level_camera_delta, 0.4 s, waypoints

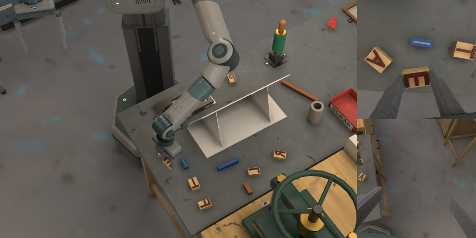R -543 1282 1144, 8 85 -52, -99 0 -16, 128. L -124 1743 921, 0 100 -1, 66 -1 -75, 49. Base. Camera 2682, -4 84 54, 100 5 0

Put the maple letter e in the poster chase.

R501500500500500500500 L510490580501572499490 B500500500
